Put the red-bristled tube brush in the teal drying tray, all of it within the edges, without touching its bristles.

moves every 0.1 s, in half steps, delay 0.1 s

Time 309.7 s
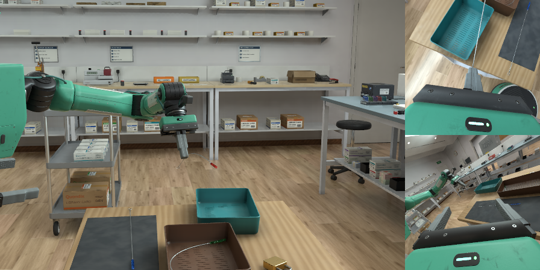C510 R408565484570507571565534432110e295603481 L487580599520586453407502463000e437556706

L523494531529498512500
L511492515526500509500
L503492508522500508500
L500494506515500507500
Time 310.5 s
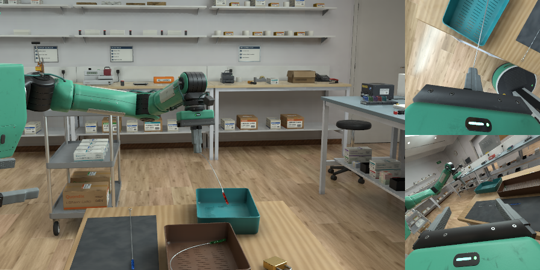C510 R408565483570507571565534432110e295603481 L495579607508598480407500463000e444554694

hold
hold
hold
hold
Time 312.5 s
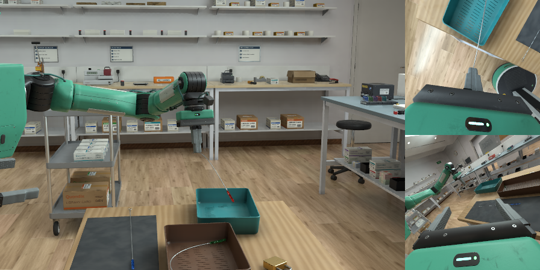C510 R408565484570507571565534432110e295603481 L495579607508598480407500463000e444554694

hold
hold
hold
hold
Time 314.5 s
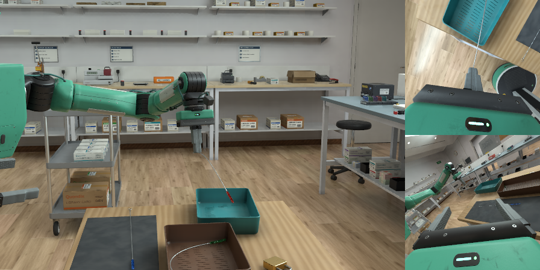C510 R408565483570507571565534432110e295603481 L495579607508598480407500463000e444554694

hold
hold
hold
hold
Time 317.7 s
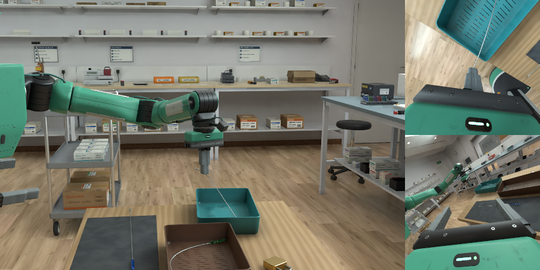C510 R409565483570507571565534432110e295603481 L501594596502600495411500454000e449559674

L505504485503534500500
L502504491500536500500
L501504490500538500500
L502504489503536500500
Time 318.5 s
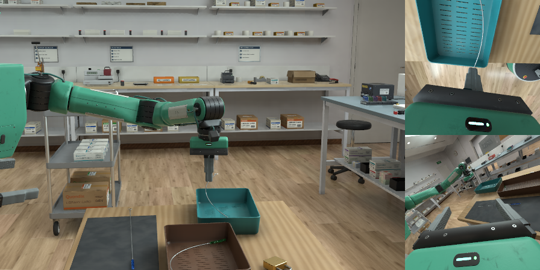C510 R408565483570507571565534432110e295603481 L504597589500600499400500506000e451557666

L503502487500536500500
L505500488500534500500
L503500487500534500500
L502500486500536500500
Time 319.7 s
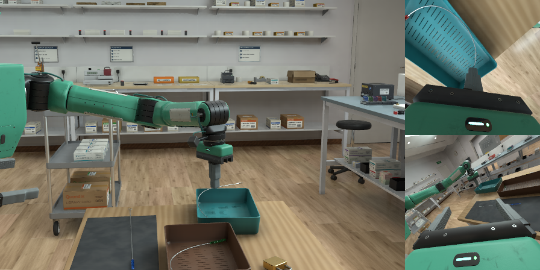C510 R408565483570507571565534432110e295603481 L509599579503600501437501578000e452554653

L505526485505526494500
L502538494504514495500
L500542503501502496500
L500538506497498500500
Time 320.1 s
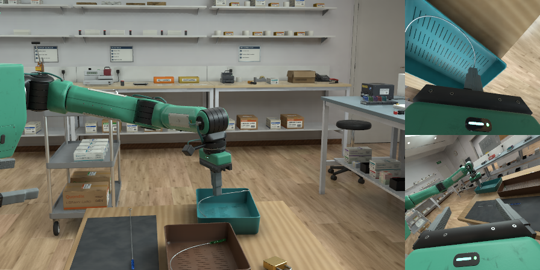C510 R408565483570507571565534432110e295603481 L510604575508600504453500588000e452555649

L501528508496496507500
L500518506494496510500
L499508504495498509500
L499502504
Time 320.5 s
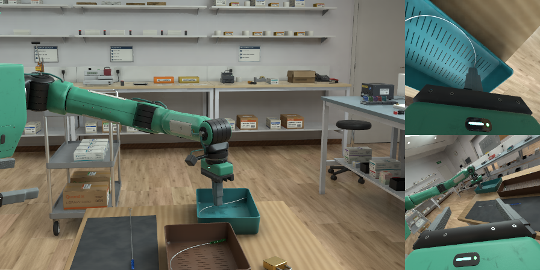C510 R408565483570507571565534432110e295603481 L511611576504600502451500587000e451558650

hold
hold
hold
hold
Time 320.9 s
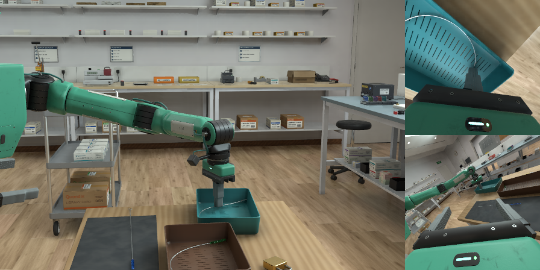C510 R408565483570507571565534432110e295603481 L511612577502600501450500587000e451558649

hold
L499496502
hold
hold
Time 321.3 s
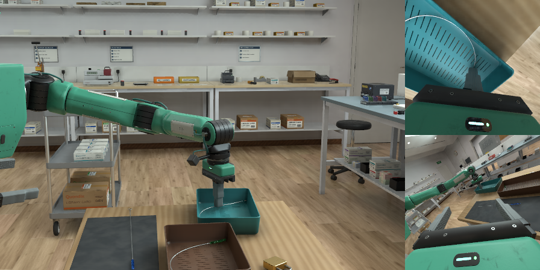C510 R408565483570507571565534432110e295603481 L511612577502600501450500587000e451558649

hold
hold
hold
hold
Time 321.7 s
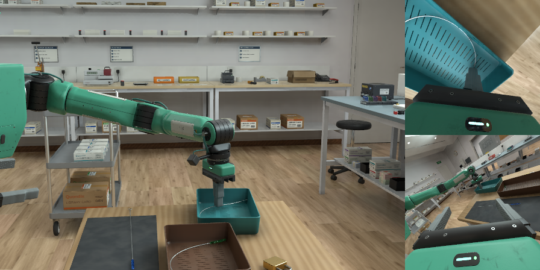C510 R408565483570507571565534432110e295603481 L511612577502600501450500587000e451558649

hold
hold
hold
hold
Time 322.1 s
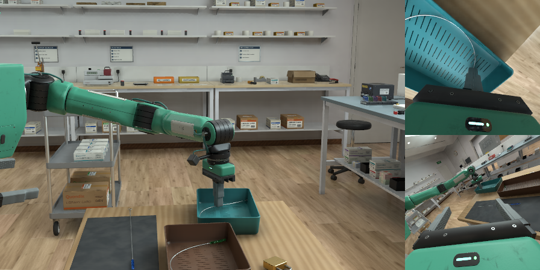C510 R408565483570507571565534432110e295603481 L511612577502600501450500587000e451558649

hold
hold
hold
hold
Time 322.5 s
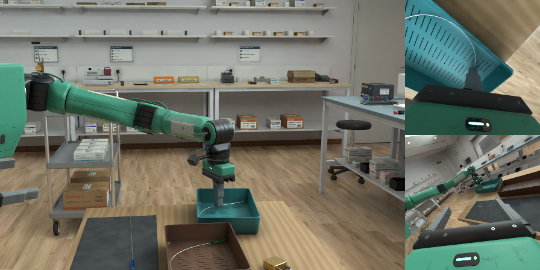C510 R408565483570507571565534432110e295603481 L511612577502600501450500587000e451558649

hold
hold
hold
hold
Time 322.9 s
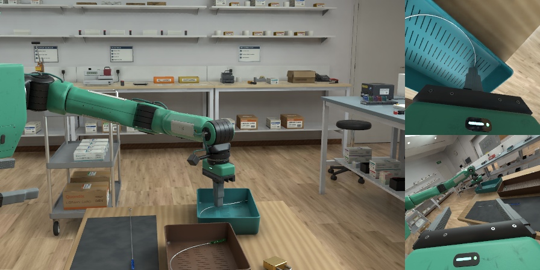C510 R408565483570507571565534432110e295603481 L511612577502600501450500587000e451558649

hold
hold
hold
hold
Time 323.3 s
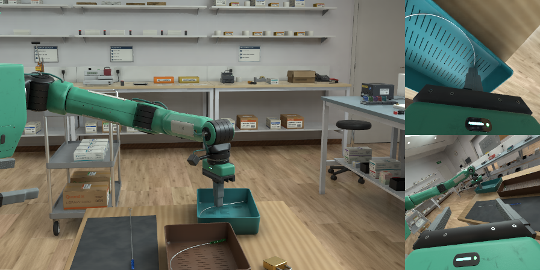C510 R408565483570507571565534432110e295603481 L511612577502600501450500587000e451558649

hold
hold
hold
hold
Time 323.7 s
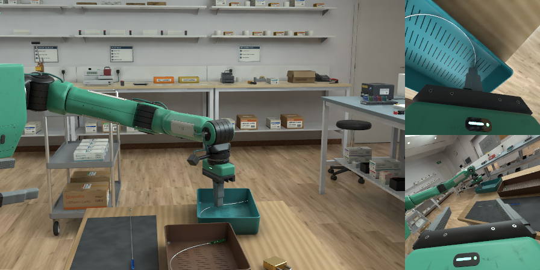C510 R408565483570507571565534432110e295603481 L511612577502600501450500587000e451558649

hold
hold
hold
hold
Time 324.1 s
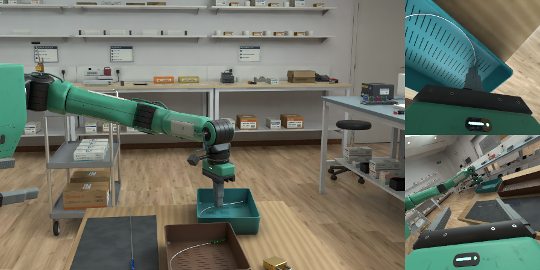C510 R408565483570507571565534432110e295603481 L511612577502600501450500587000e451558649

hold
L497498500500500500514
hold
hold
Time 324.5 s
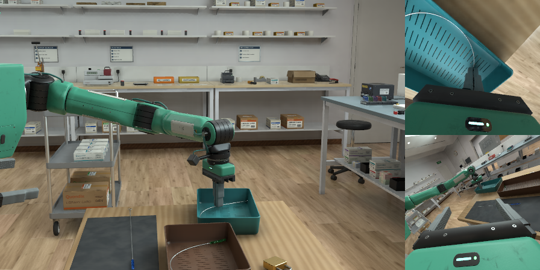C510 R408565483570507571565534432110e295603481 L511612577502600501450500587012e451558649

hold
L497498503498498499522
L495498506498492499500
L494496510500486500500
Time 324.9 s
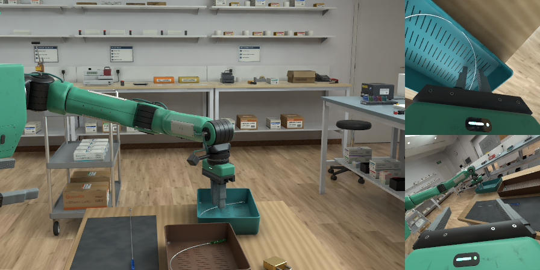C510 R408565483570507571565534432110e295603481 L511612577502600501450500587035e451559650

L495494509500486500500
L496494505500490500500
hold
hold
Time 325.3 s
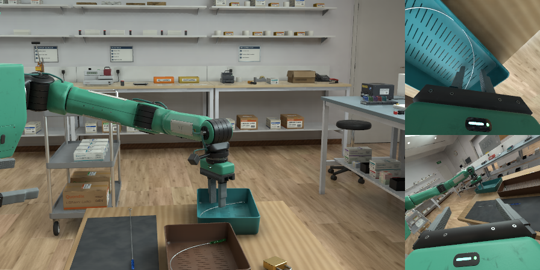C510 R408565483570507571565534432110e295603481 L510611578502600501442500581036e451559652

L499484502
L499466502
L497446500
L497430500498500499540
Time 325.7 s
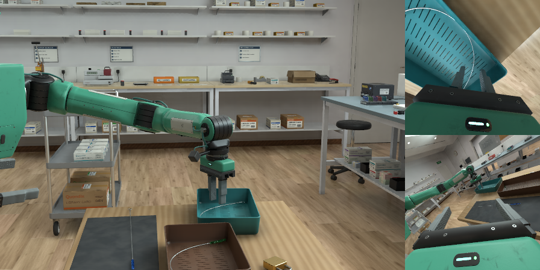C510 R408565483570507571565534432110e295603481 L510608578502600501442500581036e452557652

L490424505495500490540
L482426508490500481540
L478442513487500475538
L475456513485500474500
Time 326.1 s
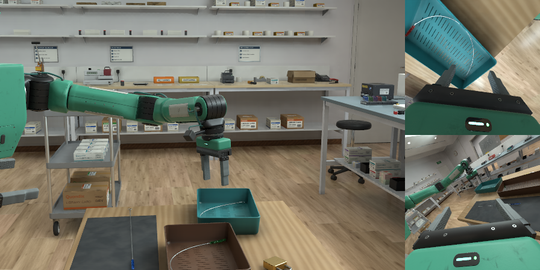C510 R408565483570507571565534432110e295603481 L508593579510599497442508581090e453552659

L474466512485500474500
L475468510485500471500
L474470512485500471500
L475470513485500471500
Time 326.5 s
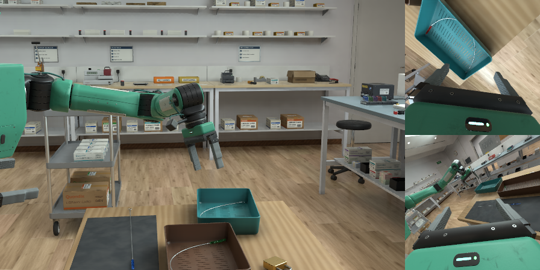C510 R408565483570507571565534432110e295603481 L503584581531594486446529579110e451552674

L475470513485502471500
L474470512484502473500
L475472510486500477500
L479478509489500480500
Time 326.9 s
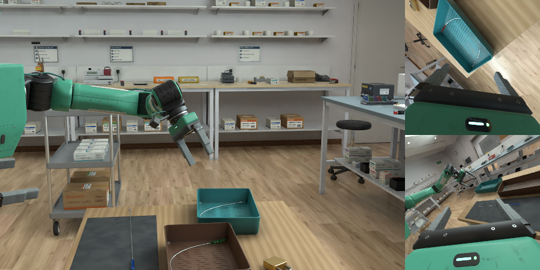C510 R408565483570507571565534432110e295603481 L498578584550583475455549575110e447552686

L486482507493500483500
L489486504495500488500
L492492503
hold
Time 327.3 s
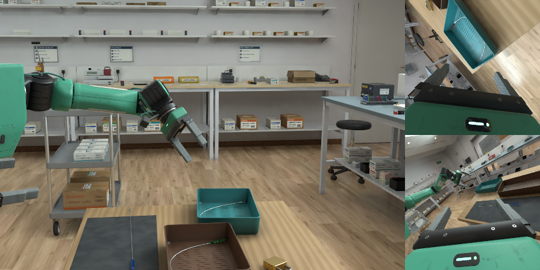C510 R408565483570507571565534432110e295603481 L495574586561574471462559571110e445551692

hold
hold
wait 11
L497498500498500499500
hold
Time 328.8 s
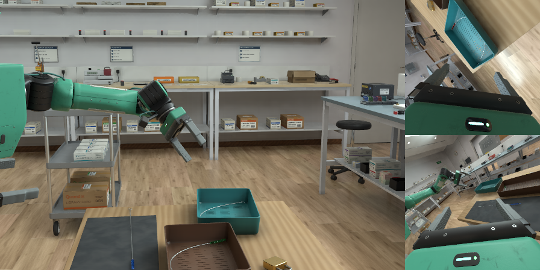C510 R408565483570507571565534432110e295603481 L494574586561574470463560571110e445551692

hold
hold
hold
hold
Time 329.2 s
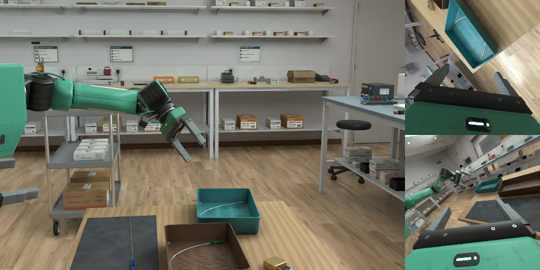C510 R408565483570507571565534432110e295603481 L494574586561573470463560571110e445551693

done
